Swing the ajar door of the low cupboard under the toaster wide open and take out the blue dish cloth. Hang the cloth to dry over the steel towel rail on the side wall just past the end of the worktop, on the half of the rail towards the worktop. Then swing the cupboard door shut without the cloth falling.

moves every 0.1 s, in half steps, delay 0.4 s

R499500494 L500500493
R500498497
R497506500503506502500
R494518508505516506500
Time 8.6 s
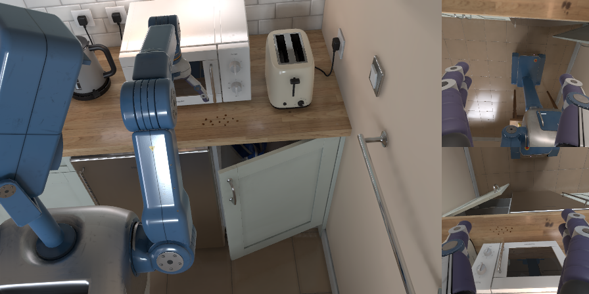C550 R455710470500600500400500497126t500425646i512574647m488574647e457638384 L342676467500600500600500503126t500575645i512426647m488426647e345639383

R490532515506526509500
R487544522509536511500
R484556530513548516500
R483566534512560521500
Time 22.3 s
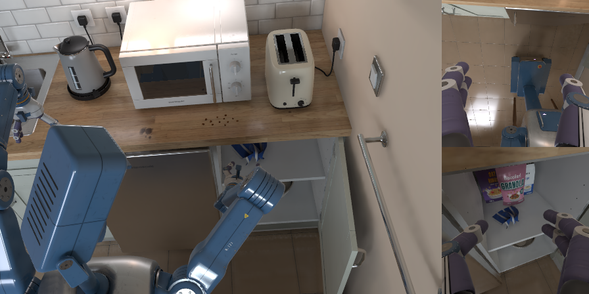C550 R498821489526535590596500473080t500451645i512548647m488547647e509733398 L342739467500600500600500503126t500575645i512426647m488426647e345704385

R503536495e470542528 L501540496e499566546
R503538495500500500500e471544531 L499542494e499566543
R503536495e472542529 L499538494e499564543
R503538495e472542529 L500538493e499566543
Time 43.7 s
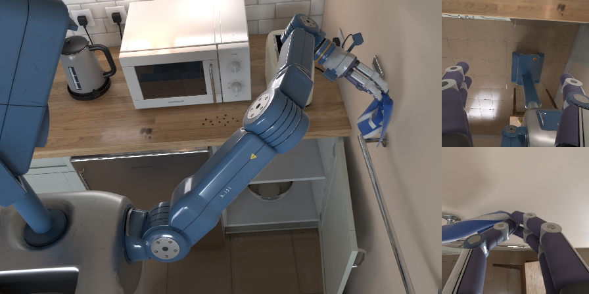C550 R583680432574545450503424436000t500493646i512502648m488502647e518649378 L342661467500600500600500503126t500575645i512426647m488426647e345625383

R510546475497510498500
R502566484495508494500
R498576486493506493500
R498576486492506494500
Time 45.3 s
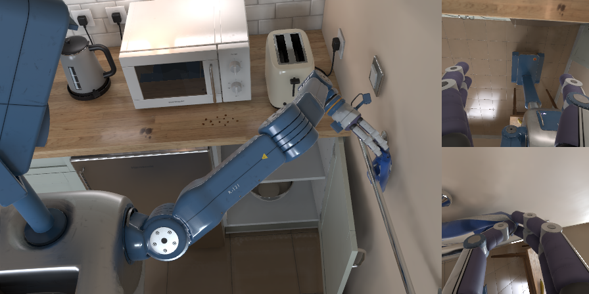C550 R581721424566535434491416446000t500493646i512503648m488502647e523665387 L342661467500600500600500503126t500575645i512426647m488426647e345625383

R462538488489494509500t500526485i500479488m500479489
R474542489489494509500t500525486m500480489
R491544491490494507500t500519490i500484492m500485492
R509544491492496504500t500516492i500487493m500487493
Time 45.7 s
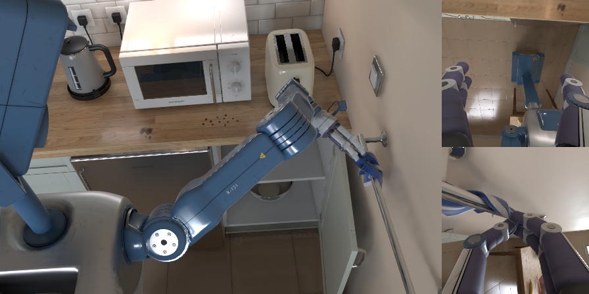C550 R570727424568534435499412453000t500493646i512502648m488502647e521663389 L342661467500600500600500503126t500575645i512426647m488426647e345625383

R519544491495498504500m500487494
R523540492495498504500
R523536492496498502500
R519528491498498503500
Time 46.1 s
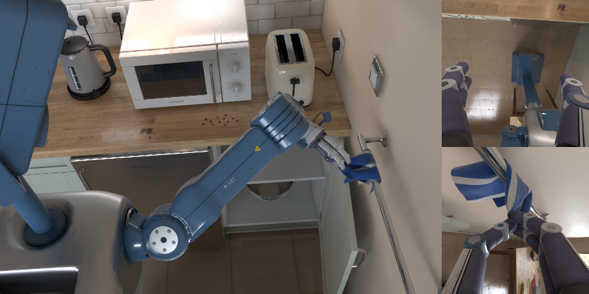C550 R566737424570532436506408460000t500493646i512502648m488502647e519666395 L342661467500600500600500503126t500575645i512426647m488426647e345625383

R511512491499498502500
hold
R501494488
R501494488
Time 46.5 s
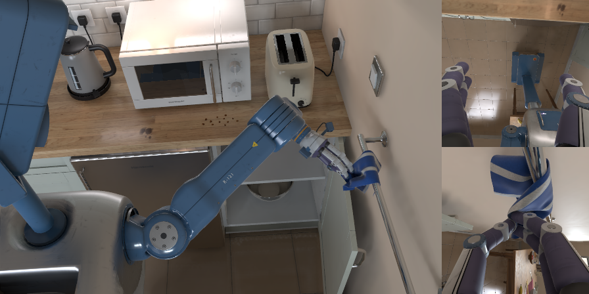C550 R570747425570532436509407464000t500493646i512502648m488502647e517671400 L342661467500600500600500503126t500575645i512426647m488426647e345625383

hold
hold
hold
hold
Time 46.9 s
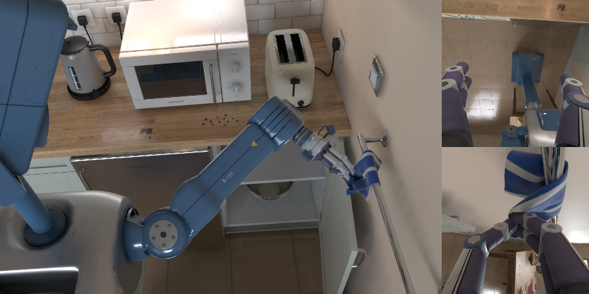C550 R571748425571532437510407464000t500493646i512502648m488502647e517672400 L342661467500600500600500503126t500575645i512426647m488426647e345625383

hold
hold
hold
hold
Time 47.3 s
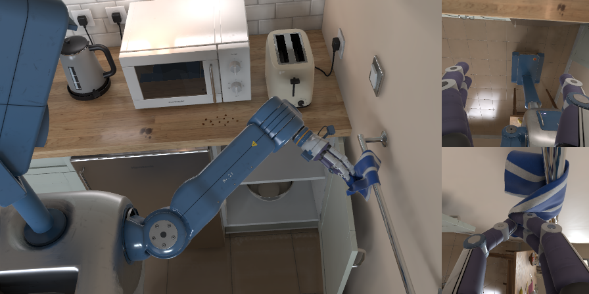C550 R571748425571532437510407464000t500493646i512502648m488502647e517672400 L342661467500600500600500503126t500575645i512426647m488426647e345625383

hold
hold
hold
hold
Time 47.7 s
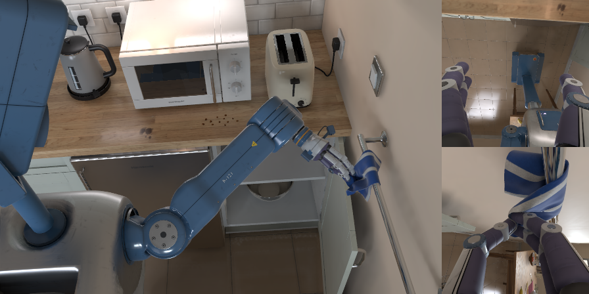C550 R571748425571532437510407464000t500493646i512502648m488502647e517672400 L342661467500600500600500503126t500575645i512426647m488426647e345625383

hold
R501496491
R499500492500500500500t500510495i500493496m500493496
R496504495t500493498i500510499m500511499
R494508498t500477500i500524500m500527500
Rt500473500i500530500m500526500
R499498492t500478501m500524500
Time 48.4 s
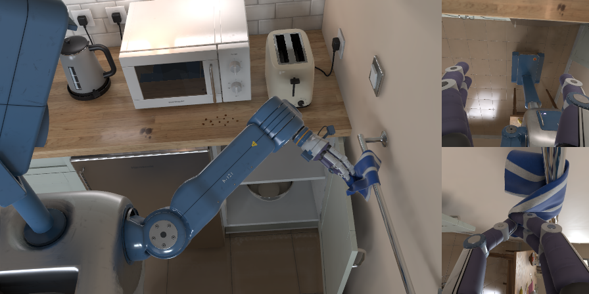C550 R570748425571532437510407464000t500493646i512502648m488502647e517672400 L342661467500600500600500503126t500575645i512426647m488426647e345625383

Ri500513499m500513499
Rt500497500m500506500
Rm500502500
hold
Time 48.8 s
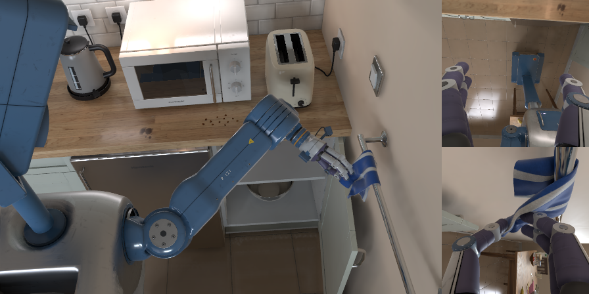C550 R569751426571532437510407464041t500469646i512528647m488527647e516672403 L342661467500600500600500503126t500575645i512426647m488426647e345625383

hold
hold
hold
hold
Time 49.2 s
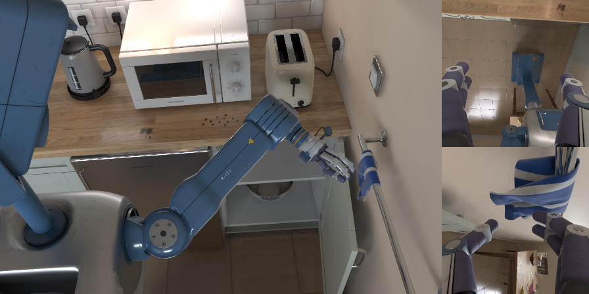C550 R569751426571532437510407463050t500466646i512533646m488533647e516672403 L342661467500600500600500503126t500575645i512426647m488426647e345625383

hold
hold
hold
hold
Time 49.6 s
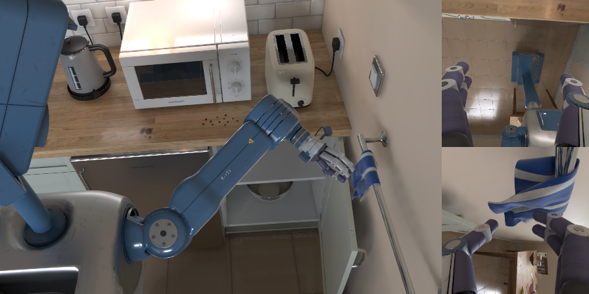C550 R569751426571532437510407463050t500466646i512533646m488533647e516672403 L342661467500600500600500503126t500575645i512426647m488426647e345625383

hold
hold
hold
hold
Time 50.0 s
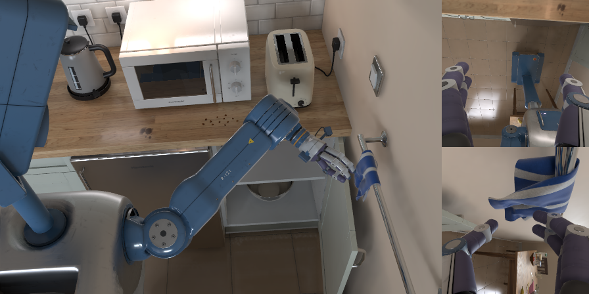C550 R569751426571532437510407463050t500466646i512533646m488533647e516672403 L342661467500600500600500503126t500575645i512426647m488426647e345625383

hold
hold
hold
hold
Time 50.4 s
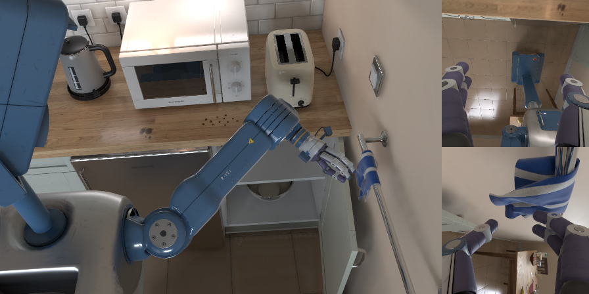C550 R569751426571532437510407463050t500466646i512533646m488533647e516672403 L342661467500600500600500503126t500575645i512426647m488426647e345625383

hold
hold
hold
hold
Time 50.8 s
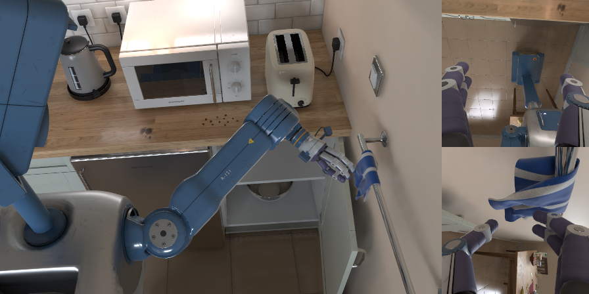C550 R569751426571532437510407463050t500466646i512533646m488533647e516672403 L342661467500600500600500503126t500575645i512426647m488426647e345625383

R484502501502498501500t500498500i500502500m500502500
R465510512502496504500t500486500i500514500m500514500
R453514518504496505500t500485500i500515500m500515500
R451518521504496505500
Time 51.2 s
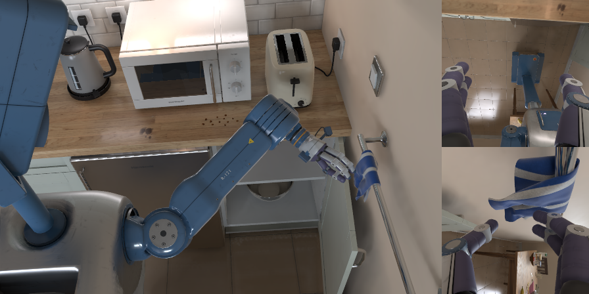C550 R569751426571532437510407463050t500466646i512533646m488533647e516672403 L342661467500600500600500503126t500575645i512426647m488426647e345625383

R454528519504494508500
R462542515505492511500
R478562507504488515500
R495578497502484521500
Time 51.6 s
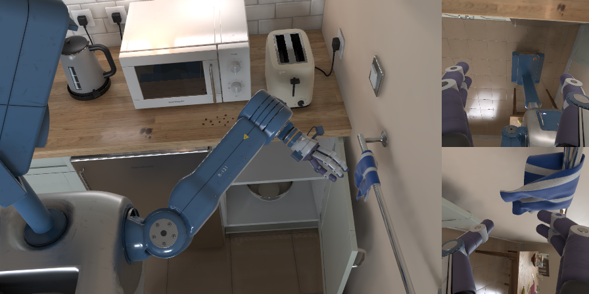C550 R560755432572536441514409462076t500453646i512546647m488546647e509671409 L342661467500600500600500503126t500575645i512426647m488426647e345625383

R507588490503480524500
R515590486501478526500
R524584483500476527500
R536570481500474524500
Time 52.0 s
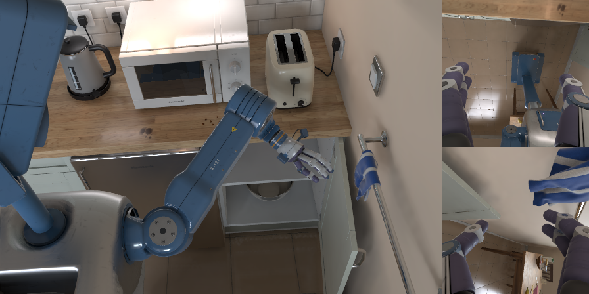C550 R554766435573544447525411461080t500451646i512548646m488548647e504675414 L342661467500600500600500503126t500575645i512426647m488426647e345625383

R547556479500474524500
R555544475500474524500
R562536475500474524500
R567530474498474523500
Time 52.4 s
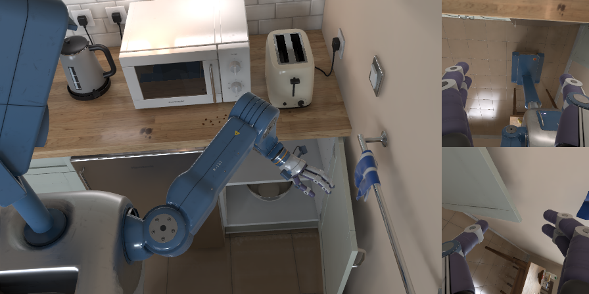C550 R558786434571558459548418467080t500451646i512548646m488548647e509682412 L342661467500600500600500503126t500575645i512426647m488426647e345625383

R570522474498474523500
R567516474498476523500
R553508477498480516500
R538506481499486512500
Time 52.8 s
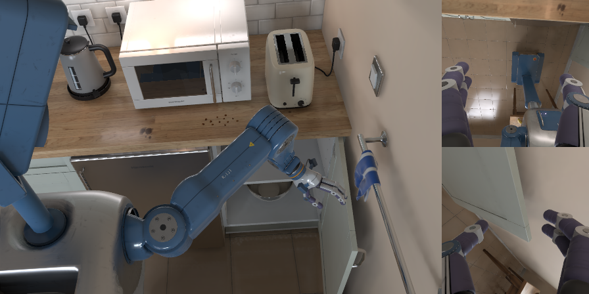C550 R571798431565571473569430481080t500451646i512548646m488548647e520686402 L342661467500600500600500503126t500575645i512426647m488426647e345625383

R518524486
R503546490500498500500
R493556493
R487550494
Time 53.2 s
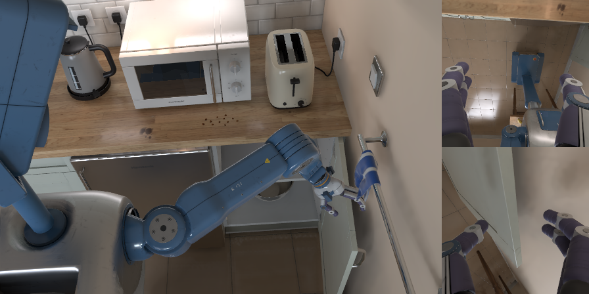C550 R583802428558580482580440493080t500451646i512548646m488548647e527689393 L342661467500600500600500503126t500575645i512426647m488426647e345625383

R470528494502498501500
R450506494504498501500
R429494496506500502500
R413490502509500501500
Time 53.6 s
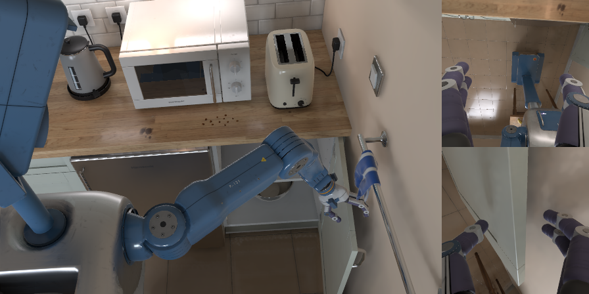C550 R582814428558580482580441494080t500451646i512548646m488548647e521698402 L342661467500600500600500503126t500575645i512426647m488426647e345625383

R399490511510500503500
R398492519509500504500i500498501
R398492526509500504500i500499500
R399494531511500505500i500498500
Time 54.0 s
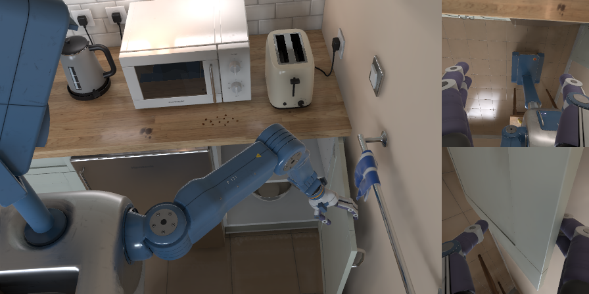C550 R568816430557581487581442492082t500451646i512550646m488549647e520694404 L343661467500600500600500503126t500575645i512426647m488426647e345625383

R403494539510500507500
R407492544508500506500
R411492549508500506500
R418494552507500507500
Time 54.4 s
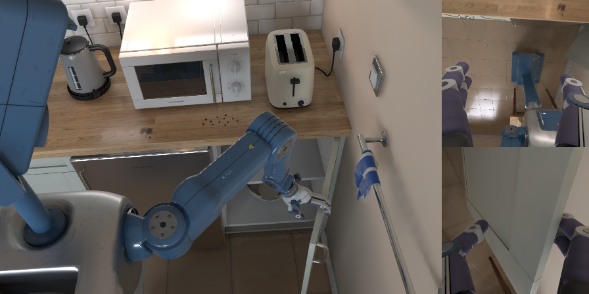C550 R546815438554584494583446487081t500451646i512549646m488548647e512688411 L342661467500600500600500503126t500575645i512426647m488426647e345625383

R431494552507500507500
R442494547507500505500
R454494541507500505500
R463492535505498503500
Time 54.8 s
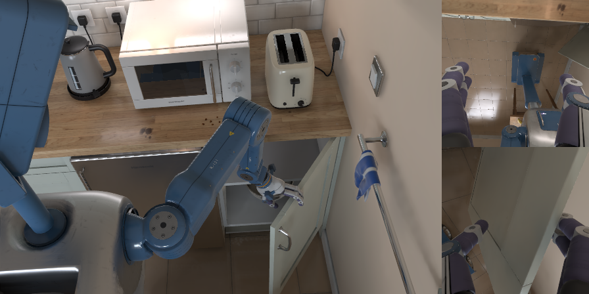C550 R527814450550586498585450484080t500451646i512548646m488548647e496686421 L342661467500600500600500503126t500575645i512426647m488426647e345625383

R475476521503494502500
R486456510503490500500
R497428498501482498500
R504408488502476497500
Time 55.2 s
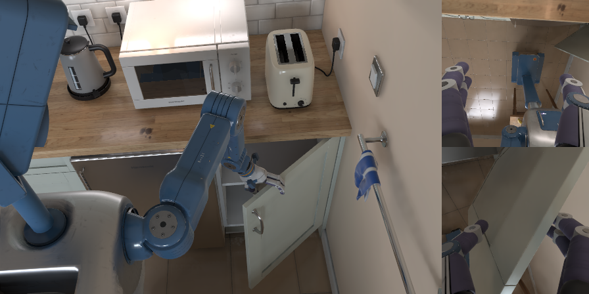C550 R517814460547588502587454483080t500451646i512548646m488548647e486685426 L342661467500600500600500503126t500575645i512426647m488426647e345625383

R512410484501472496500t500502500
R514428483501472496500
R518454486501474496500
R519476487501478496500
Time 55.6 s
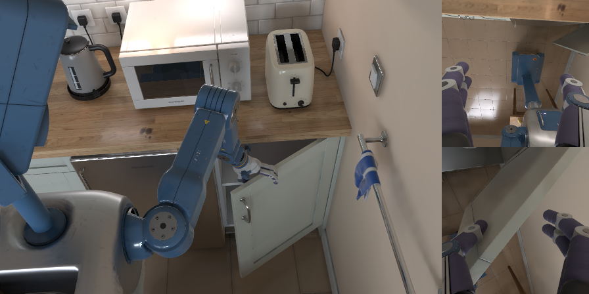C550 R513803464547588508588454491081t500450646i512548646m488548647e488673422 L342661467500600499600500503126t500575645i512426647m488426647e345625383

R521488488501478496500
R519492487502478497500
R523494485502478497500
R526496481502476497500
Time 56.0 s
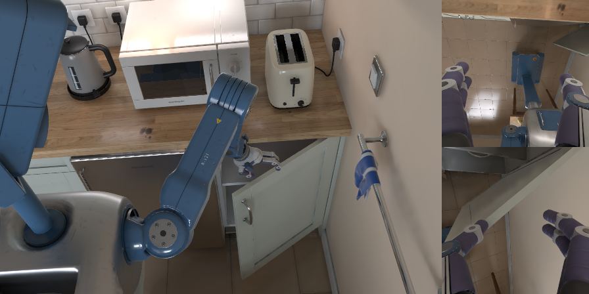C550 R515790463546587519587452508080t500451646i512548646m488548647e498664413 L342661467500600500600500503126t500575645i512426647m488426647e345625383

R524498483502476497500
R523502485502478497500
R523506485502480497500
R522508486502480497500
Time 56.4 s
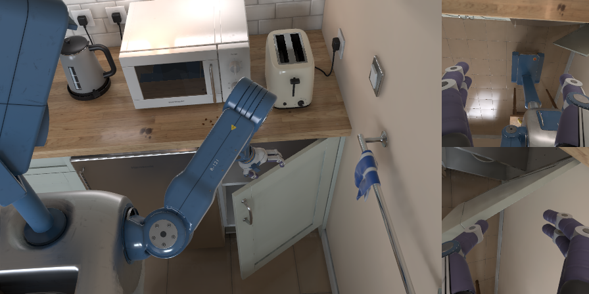C550 R519788462543585530583450524080t500451646i512548646m488548647e509666406 L342661467500600500600500503126t500575645i512426647m488426647e345625383

R520516485502480497500
R519530487502478497500
R515558489502476497500
R509582491504476498500
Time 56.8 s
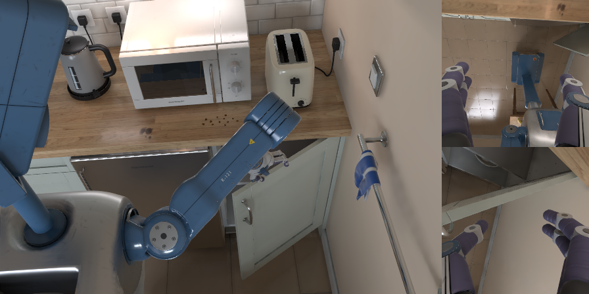C550 R523790461539584538577448536080t500451646i512548646m488548647e519671397 L342661467500600499600500503126t500575645i512426647m488426647e345625383

R501592496504474498500
R496584502504476498500
R486558517504482498500
R474532530507488497500
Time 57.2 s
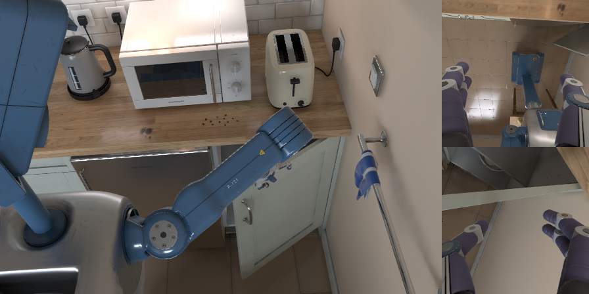C550 R525800461534582546570445546080t500451646i512548646m488548647e520679400 L342661467500600500600500503126t500575645i512426647m488426647e345625383

R464518551512488494500
R459516564517484490500
R454518578523480489500i500500501
R456522582525480489500
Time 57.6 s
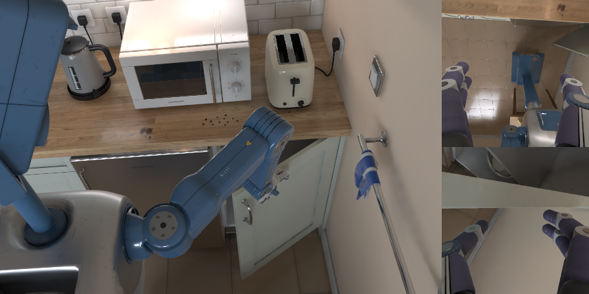C550 R523816464528580553562443554080t500451646i512548646m488548647e509690413 L342661467500600500600500503126t500575645i512426647m488426647e345625383

R463520579525480489500
R471516572524482490500
R478514565522486493500
R486510554516488494500
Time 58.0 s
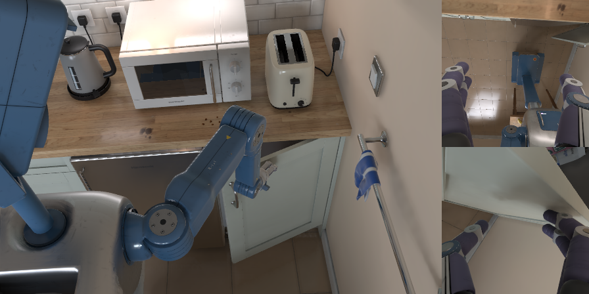C550 R513820479526570566551432552080t500451646i512548647m488548647e493700424 L342661467500600500600500503126t500575645i512426647m488426647e345625383

R493506544513490495500
R496504534511492495500
R498500516507496497500 L500500493
hold
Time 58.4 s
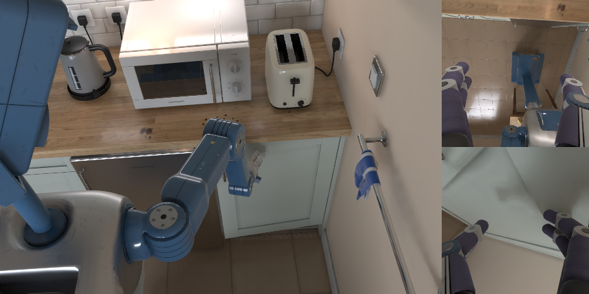C550 R507824496521557579541421546080t500451646i512548647m488548647e484713426 L342661467500600500600500503126t500575645i512426647m488426647e345625383

hold
hold
R502496497
hold
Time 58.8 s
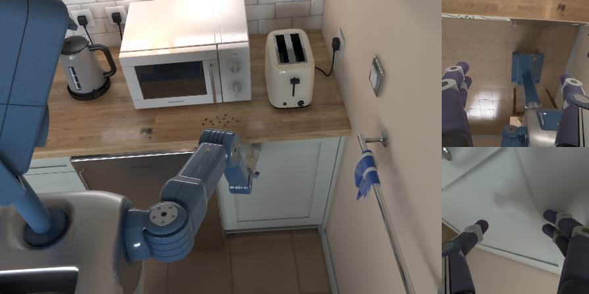C550 R505826503518552584537418543080t500451646i512548647m488548647e483718425 L342661467500600500600500503126t500575645i512426647m488426647e345625383

R500494483501500498500
R498488462
R496484436
R492480418
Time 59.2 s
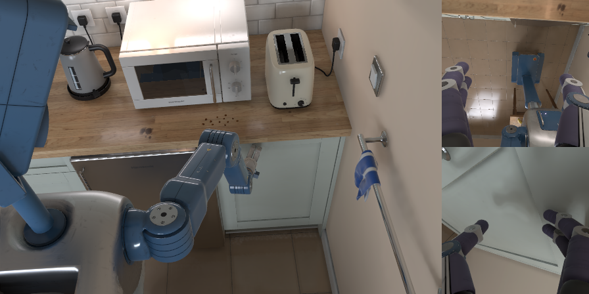C550 R505826503519552584537417543080t500451646i512548647m488548647e483718425 L342661467500600500600500503126t500575645i512426647m488426647e345625383

R492478411
R494480415
R497484429
R495488448
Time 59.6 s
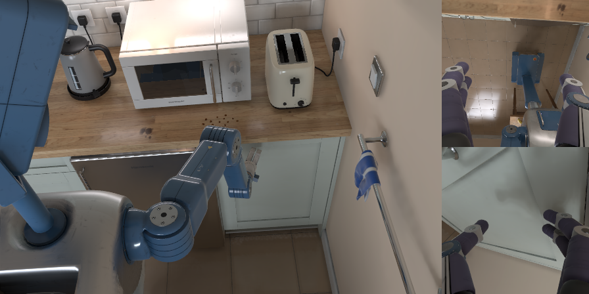C550 R504824493519551584536417542080t500451646i512548647m488548647e486712426 L342661467500600500600500503126t500575645i512426647m488426647e345625383

R499492467
hold
hold
hold
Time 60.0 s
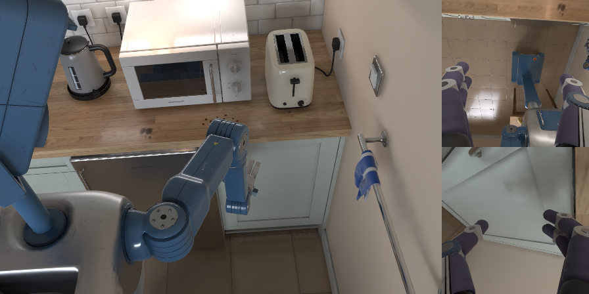C550 R503820477519551584536417542080t500451646i512548647m488548647e490708424 L342661467500600500600500503126t500575645i512426647m488426647e345625383

hold
R501498496
hold
hold
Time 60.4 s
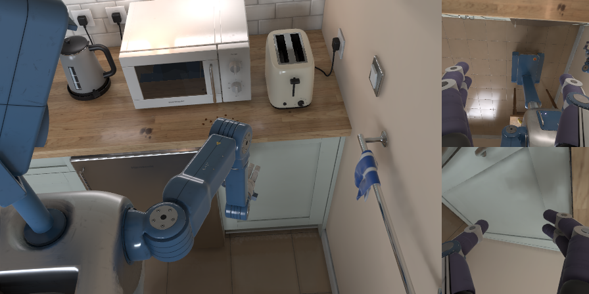C550 R503819475519551584536417542080t500451646i512548647m488548647e491708424 L342661467500600500600500503126t500575645i512426647m488426647e345625383

hold
hold
hold
hold
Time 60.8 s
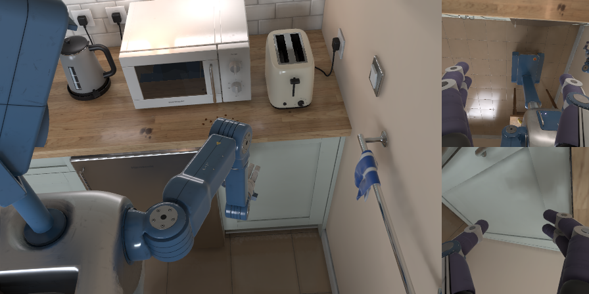C550 R503819475519551584536417542080t500451646i512548647m488548647e491708424 L342661467500600500600500503126t500575645i512426647m488426647e345625383

hold
hold
hold
hold
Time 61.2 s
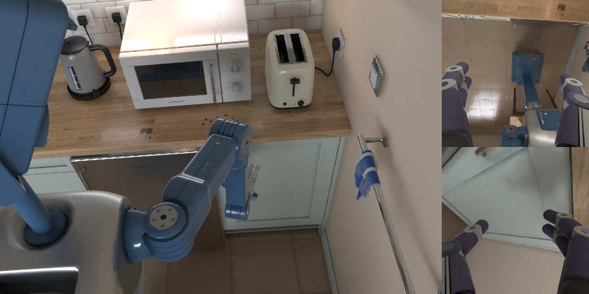C550 R503819475519551584536417542080t500451646i512548647m488548647e491708424 L342661467500600500600500503126t500575645i512426647m488426647e345625383

done
